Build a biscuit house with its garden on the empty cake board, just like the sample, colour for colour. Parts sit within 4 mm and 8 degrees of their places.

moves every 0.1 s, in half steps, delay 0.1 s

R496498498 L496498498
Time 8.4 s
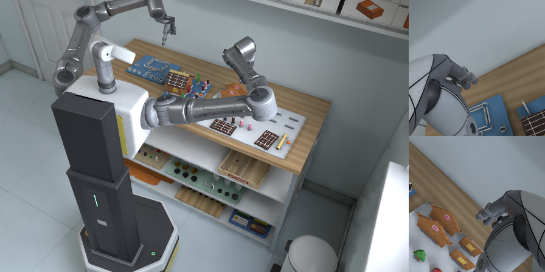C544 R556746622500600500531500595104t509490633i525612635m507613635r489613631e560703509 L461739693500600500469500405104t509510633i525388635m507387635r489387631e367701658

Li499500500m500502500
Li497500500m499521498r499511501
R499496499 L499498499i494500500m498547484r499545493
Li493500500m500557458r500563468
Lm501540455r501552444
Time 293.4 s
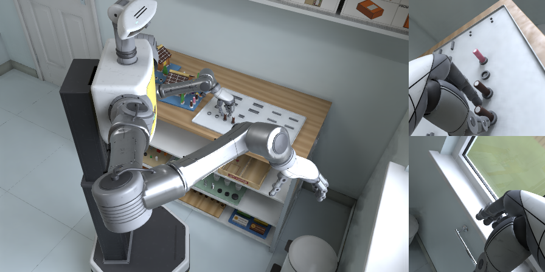C544 R569693403500600500600500503104t509490633i525612635m507613635r489613631e465650361 L540806615505600499403505525007t516466634i517434636m507453580r489456571e429770610

Lt501495500i501507500
Lt500498499i500504498
Lt501493498i501508497m500500498r500500499
Lt501488496i502511495m500500496r500500497
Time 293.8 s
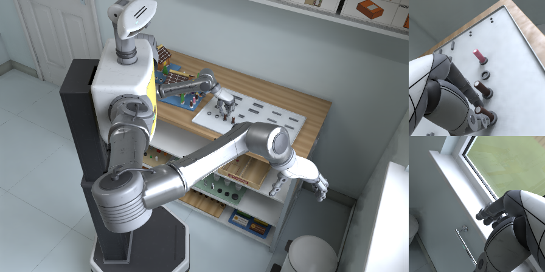C544 R569693403500600500600500503104t509490633i525612635m507613635r489613631e465650361 L540806615505600499403505525003t516465635i517438636m507453580r489456571e429770610

L497498500t501487496i502511496
L497486500t501487496i502512496m500500497r500500497
L499476501t501488496m500500497r500500497
L499468501t501488497m500500497r500500497
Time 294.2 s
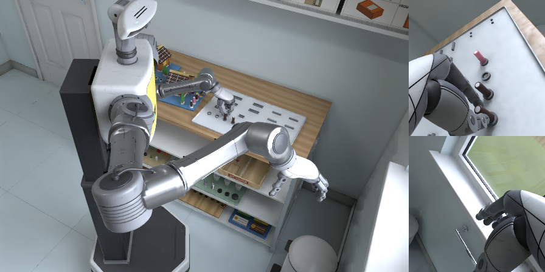C544 R569693403500600500600500503104t509490633i525612635m507613635r489613631e465650361 L540804615505600499403505525002t516464634i517439636m507453576r489456568e429770610

L499468501t501488497m500500497r500500497
L499478501t501488497m500500497r500499497
Lt501488496m500500497r500499497
hold
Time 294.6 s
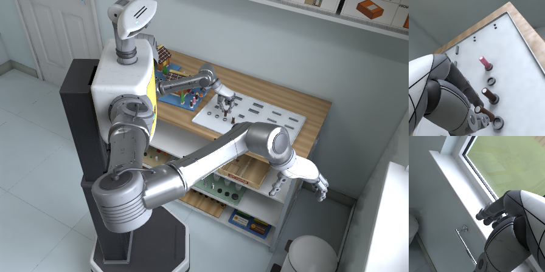C544 R569693403500600500600500503104t509490633i525612635m507613635r489613631e465650361 L540799615505600499403505525002t516464634i517439636m507453572r489456563e430769612

Lt501488497m500500497r500499498
L497494503t501488497m500499497
L490474507t501488497r500499498
L480452516500498500500t501488496r500499499
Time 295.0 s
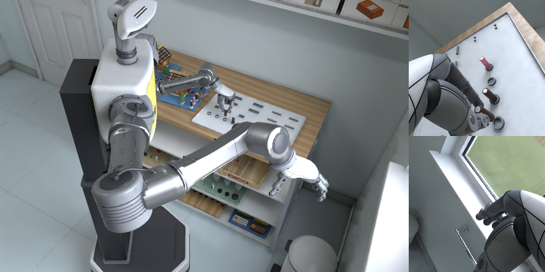C544 R569693403500600500600500503104t509490633i525612635m507613635r489613631e465650361 L540798616505600499403505525002t516464634i517439636m507452568r489455561e430769612

L455448537500496500500
L433454557499494501500e444472525
L420462567499494501500e433468522
L419466568500494500500
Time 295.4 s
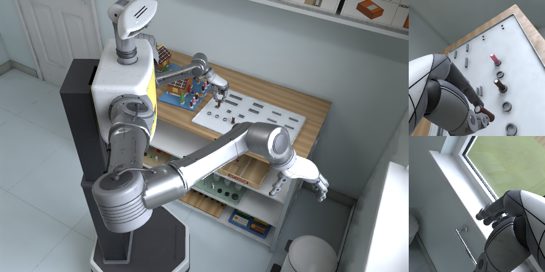C544 R569693403500600500600500503104t509490633i525612635m507613635r489613631e465650361 L529787625505600499403505522002t516464634i517439636m507452568r489454560e422764617

L419468568500494500500
L420468567499494501500
L419468568499494501500
L419468568500494500500e436456508
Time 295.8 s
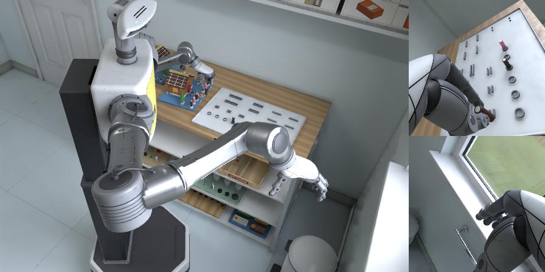C544 R569693404500600500600500503104t509490633i525612635m507613635r489613631e465650361 L511780639505600499402506517002t516464634i517439636m507452568r489454560e406755622

L419468568500494500500e440458504
L419468568500494500500e446456504
L419468568499494501500e449454504
L419470568500494503500e453456503
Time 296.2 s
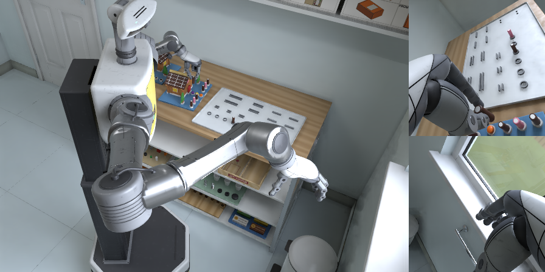C544 R569693404500600500600500503104t509490633i525612635m507613635r489613631e465650361 L494773654506600499401506513002t516464634i517439636m507452568r489454560e392746623

L419472568501494501500
L417476569500494500500
L416486571500494500500
L416494571501494501500
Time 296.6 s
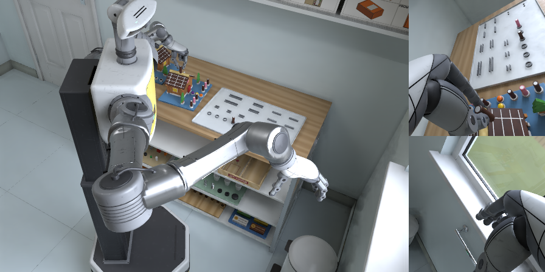C544 R569693404500600500600500503104t509490633i525612635m507613635r489613631e465650361 L476768669506600500401506508002t516464634i517439636m507452568r489454560e382736622

L414500569500494503500
L414508569499494501500
L420524567500494500500
L424542563501494501500
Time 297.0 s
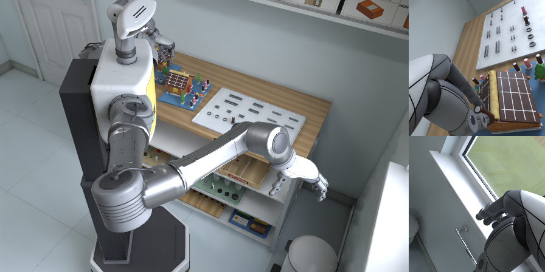C544 R569693404500600500600500503104t509490633i525612635m507613635r489613631e465650361 L458769684506600499400506504002t516464634i517439636m507452568r489454560e377730622

L427554560501494501500
L430562557501494501500
L432566556501494501500
L436566555501494501500
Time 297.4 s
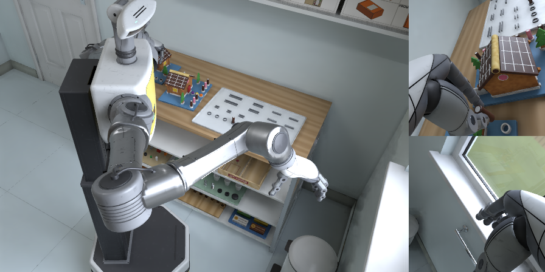C544 R569693404500600500600500503104t509490633i525612635m507613635r489613631e465650361 L442781697506600499400506500002t516464634i517439636m507452568r489454560e378731622

L448564544
L465562530
L481548515503498503500
L491530505
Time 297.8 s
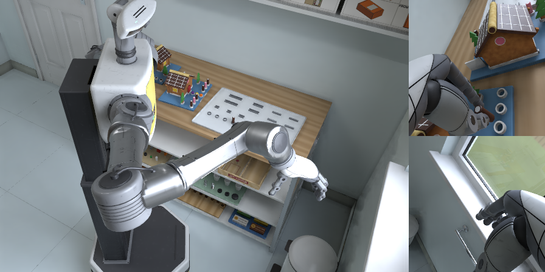C544 R569692404500600500600500503104t509490633i525612635m507613635r489613631e465650361 L432795706506600499400506498002t516464634i517439636m507452568r489454560e383733626

L497514500
hold
hold
hold
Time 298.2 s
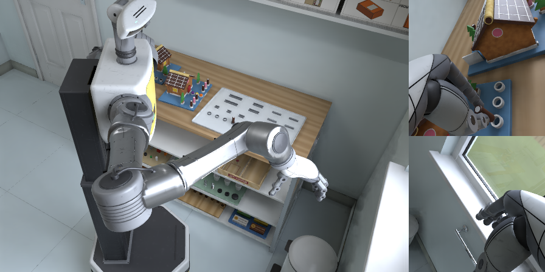C544 R569693404500600500600500503104t509490633i525612635m507613635r489613631e465650361 L432798706505600500400505497002t516464634i517439636m507452568r489454560e384735626

hold
hold
hold
L500498497
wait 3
L500510500499500501500
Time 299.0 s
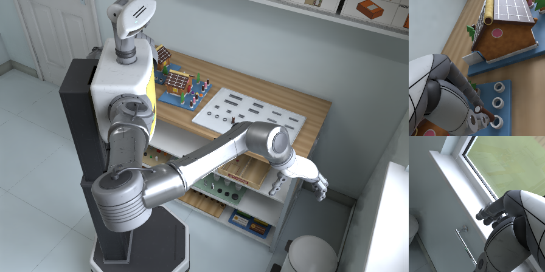C544 R569693404500600500600500503104t509490633i525612635m507613635r489613631e465650361 L432798706505600501400505497002t516464634i517439636m507452568r489454560e384735626

L500520500
L500520500
L500514500
L499510499
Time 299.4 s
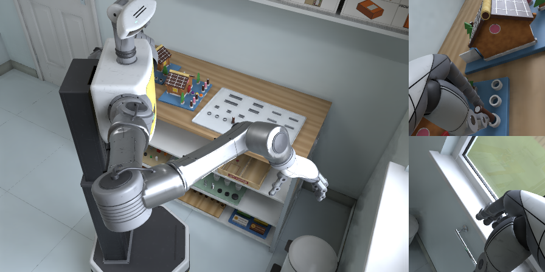C544 R569693404500600500600500503104t509490633i525612635m507613635r489613631e465650361 L432801706505600500400505497002t516464634i517439636m507452568r489454560e386736626

L497508500
hold
hold
hold
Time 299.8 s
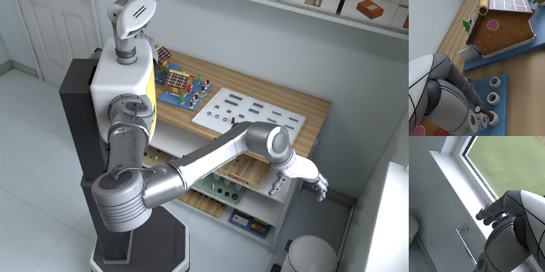C544 R569693404500600500600500503104t509490633i525612635m507613635r489613631e465650361 L432803706504600500400504497002t516464634i517439636m507452568r489454560e387737627

L499504499t501494498i501506498
L499508499t500501500i500501500
Li500499500
hold
Lt500500499i500499500
